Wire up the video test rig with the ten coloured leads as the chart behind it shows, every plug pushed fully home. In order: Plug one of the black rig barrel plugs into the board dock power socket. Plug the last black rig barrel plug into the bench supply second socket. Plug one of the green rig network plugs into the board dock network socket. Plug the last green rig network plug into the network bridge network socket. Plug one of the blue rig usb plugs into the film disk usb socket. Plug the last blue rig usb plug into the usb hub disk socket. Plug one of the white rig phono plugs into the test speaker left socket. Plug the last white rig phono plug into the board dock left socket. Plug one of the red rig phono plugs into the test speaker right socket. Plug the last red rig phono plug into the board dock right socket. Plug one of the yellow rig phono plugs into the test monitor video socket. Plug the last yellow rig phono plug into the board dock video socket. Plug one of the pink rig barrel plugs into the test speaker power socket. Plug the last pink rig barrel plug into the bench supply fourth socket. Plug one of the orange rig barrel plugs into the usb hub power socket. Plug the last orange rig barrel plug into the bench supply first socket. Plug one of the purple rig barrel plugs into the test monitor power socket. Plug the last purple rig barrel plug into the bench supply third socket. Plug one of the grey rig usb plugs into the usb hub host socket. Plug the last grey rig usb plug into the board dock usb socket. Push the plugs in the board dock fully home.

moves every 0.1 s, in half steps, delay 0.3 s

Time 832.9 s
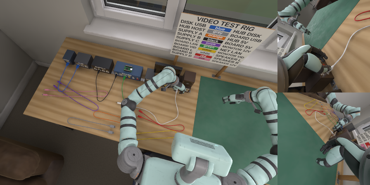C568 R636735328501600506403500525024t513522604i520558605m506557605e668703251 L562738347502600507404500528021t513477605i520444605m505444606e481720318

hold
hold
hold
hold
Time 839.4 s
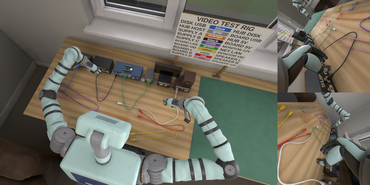C568 R542724324500598522411490545024t513521604i520558605m506557605e591687240 L424735381502600505404500529021t513477605i520444605m505444606e363714330

R464448588555514519500e499518542
R449434579560504523500e496520548
R431424562565492527500e493518552
R413416538566478528500e490516554
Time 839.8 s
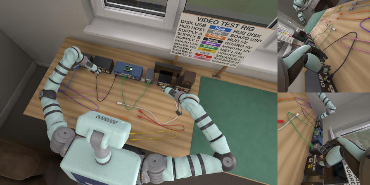C568 R537718346496585552422465552024t513521604i520558605m506557605e591690248 L424735381502600505404500529021t513477605i520444605m505444606e363714330

R399412511565464527500e487514556
R395414482562454522500e482506557
R394426455555442514500e482502553
R402442435548436504500e479498552
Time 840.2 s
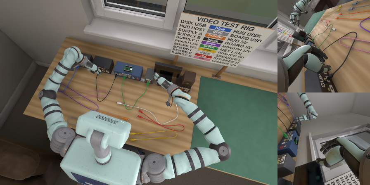C568 R520700359475550583430431520024t513521604i520558605m506557605e588693259 L424736381502600505404500529021t513477605i520444605m505444606e363714330

R413466421539430494500e480494546
R424492413531428482500e477490546
R438518412524428470500e475486545 Le509508503
R456540414516430459500e475484542
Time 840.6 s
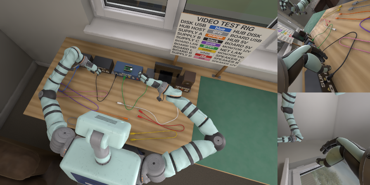C568 R497685347436515575440429463024t513521604i520558605m506558605e585692268 L424736381502600505404500529021t513477605i520444605m505444606e363714330

R475560421507434448500e474482541
R495572434500442438500e473482539
R512574449496452431500e472480537
R528572463493462428500e472482535
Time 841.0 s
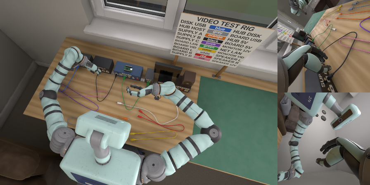C568 R485692327410526536456451425024t513521604i520558605m506558605e580689276 L424736381502600505404500529021t513477605i520444605m505444606e364715330

R540564477493472428500e471482533
R547552488493480428500e474478526
R552542495495488429500e473480527
R550530500494496437500e476482523
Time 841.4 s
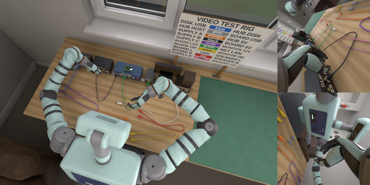C568 R489710317428569507463469412024t513521604i520558605m506558605e575684282 L424735381502600505404500529021t513477605i520444605m505444606e364715330

R545520504496500443500e479482519
R540512507498504449500e480488518
R532506505500504460500e483488514
R525502502501504468500e486492512
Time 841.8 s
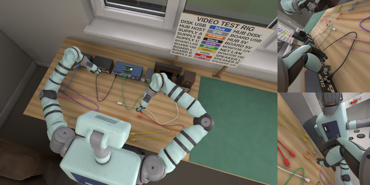C568 R502720316468595499458485411024t513521604i520558605m506558605e571680286 L424736381502600505404500529021t513477605i520444605m505444606e364715330

R520500501501504476500e489494509
R510498501500504486500e493498507
hold
hold
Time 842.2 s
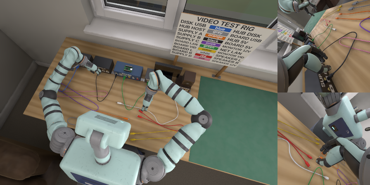C568 R509722318496600500453498412024t513521604i520558605m506557605e568678287 L424735381502600505404500529021t513477605i520444605m505444606e364715330

R501498497
hold
R499498498t500501500i500499500m500499500
R487504502
R468512506t500508498i500497499m500497499
R447520513t500499500i500500501m500501500
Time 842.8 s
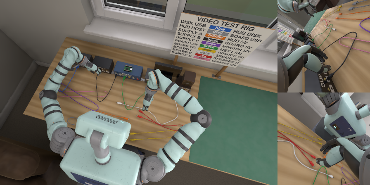C568 R510722319500600500451500413024t513521604i520558605m506557605e568678288 L424735381502600505404500529021t513477605i520444605m505444606e364715330

R430526517t500506499i500497499m500497499
R416532521t500497502i500501501m500500501
R407536525501498502500t500502500i500498499m500499500
R403538527t501509498i499495499m500496499
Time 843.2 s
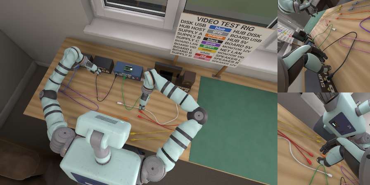C568 R501726321500600499452500413019t513525603i520557605m506556604e561682295 L424736381502600505404500529021t513477605i520444605m505444606e364715330

R405538526t500498500i500499500m500500501
R413534521i500501501m500501501
R426530518
R442522514
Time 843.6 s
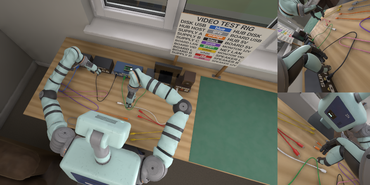C568 R480734327501600499453499412012t513529603i520553604m506554604e543688306 L424736381502600505404500529021t513477605i520444605m505444606e364715330

R459514510
R479506504
hold
hold
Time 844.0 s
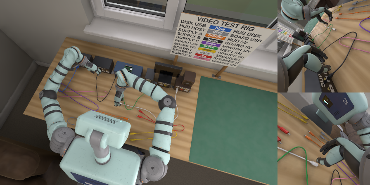C568 R465741331500600499453499412020t513523604i520555605m506555605e530692310 L424736381502600505404500529021t513477605i520444605m505444606e364715330

hold
hold
hold
hold
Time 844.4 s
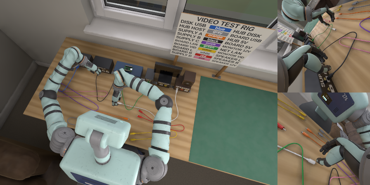C568 R463742332500600500452500412020t513523604i520555605m506555605e530692311 L424736381502600505404500529021t513477605i520444605m505444606e364715330

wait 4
R507512500501488502500
R511526502501476502500
R512534504500472500500
R510536505502472499500
R508534502502482499500
